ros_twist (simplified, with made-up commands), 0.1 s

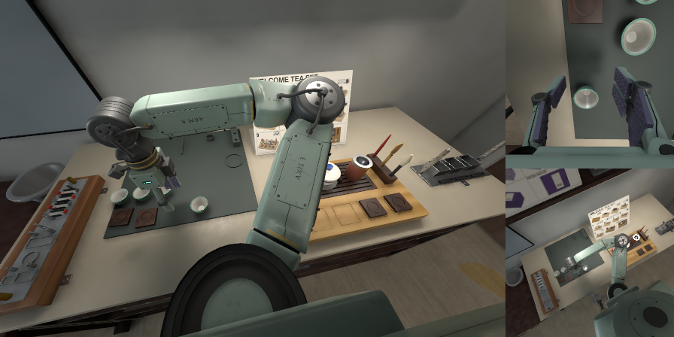R 526 171 105, -1 -1 -100, 100 1 -1, 67. Base. Head -11 50. Camera 231 -15 528, 63 -12 -77, -19 -98 0

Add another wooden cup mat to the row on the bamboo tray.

twist: {linear: {x: -0.021, y: 0.231, z: -0.047}, angular: {x: 0.00, y: 0.00, z: 0.00}}
gripper: {position: 0.067}
cmd_vel: {linear: {x: 0.000, y: 0.000}, angular: {z: 0.00}}
head: {pan: 0.00, tilt: 0.00}
